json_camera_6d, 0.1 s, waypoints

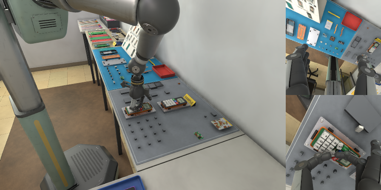R -24 68 847, 0 82 57, 46 -50 73, 6, tips 0 -14 128, 23 96 134, 0 10 130, -23 96 134. L -59 -543 1031, 0 83 56, 65 43 -63, 126, tips 0 76 145, 23 -74 147, 0 -74 147, -23 -74 147. Base. Camera 557, 0 -83 -56
{"right": {"position": [-0.024, 0.068, 0.847], "rotation": [-0.890, -0.257, 0.377, 0.456, -0.504, 0.734], "gripper": 0.006, "thumb": [0.000, -0.014, 0.128], "index": [0.023, 0.096, 0.134], "middle": [0.000, 0.010, 0.130], "ring": [-0.023, 0.096, 0.134]}, "left": {"position": [-0.059, -0.543, 1.031], "rotation": [0.760, -0.362, 0.541, 0.650, 0.428, -0.628], "gripper": 0.126, "thumb": [0.000, 0.076, 0.145], "index": [0.023, -0.074, 0.147], "middle": [0.000, -0.074, 0.147], "ring": [-0.023, -0.074, 0.147]}, "base": [0.000, 0.000, 0.000]}

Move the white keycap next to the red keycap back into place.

{"right": {"position": [-0.024, 0.067, 0.844], "rotation": [-0.890, -0.257, 0.377, 0.456, -0.503, 0.734], "gripper": 0.004, "thumb": [0.000, -0.013, 0.128], "index": [0.023, 0.095, 0.135], "middle": [0.000, 0.008, 0.130], "ring": [-0.023, 0.097, 0.134]}, "left": {"position": [-0.059, -0.542, 1.030], "rotation": [0.759, -0.362, 0.540, 0.651, 0.427, -0.628], "gripper": 0.126, "thumb": [0.000, 0.076, 0.145], "index": [0.023, -0.074, 0.147], "middle": [0.000, -0.074, 0.147], "ring": [-0.023, -0.074, 0.147]}, "base": [0.000, 0.000, 0.000]}
